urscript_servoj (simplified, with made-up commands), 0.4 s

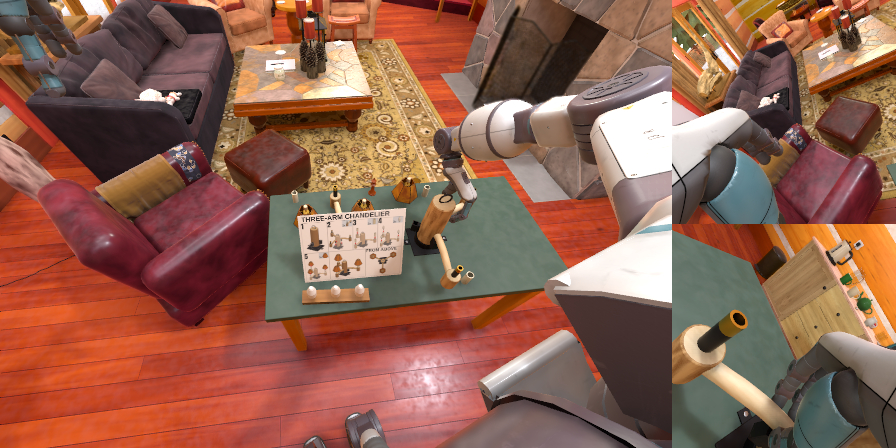R joints 89 58 -122 59 -67 90 -24, 501 -636 771, -8 32 -94, -98 -22 2, 18, tips 21 38 153, 35 78 155, 8 75 153. L joints 83 34 -36 111 50 -114 46, 688 165 1335, 0 0 -100, -100 0 0, 119, tips 22 14 152, 30 -130 154, 6 -130 154. Torso joints 542. Base. Camera 130 -32 1511, 54 -24 -81, -42 -91 0
right: servoj([1.5529, 1.0157, -2.1354, 1.0331, -1.1626, 1.5760, -0.4259])
right: rq_move(217)
right: set_thumb([0.021, 0.038, 0.153])
right: set_index([0.035, 0.078, 0.155])
right: set_middle([0.008, 0.075, 0.153])
left: servoj([1.4562, 0.6009, -0.6306, 1.9358, 0.8801, -1.9818, 0.7988])
left: rq_move(0)
left: set_thumb([0.022, 0.014, 0.152])
left: set_index([0.030, -0.130, 0.154])
left: set_middle([0.006, -0.130, 0.154])
set_torso([0.542])
set_base([0.000, 0.000, 0.0000])

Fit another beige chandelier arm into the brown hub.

right: servoj([1.5492, 1.0124, -2.1352, 1.0312, -1.1601, 1.5750, -0.4258])
right: rq_move(204)
right: set_thumb([0.021, 0.035, 0.153])
right: set_index([0.035, 0.081, 0.155])
right: set_middle([0.008, 0.079, 0.153])
left: servoj([1.4550, 0.6005, -0.6317, 1.9351, 0.8794, -1.9810, 0.7988])
set_base([0.000, 0.000, 0.0002])
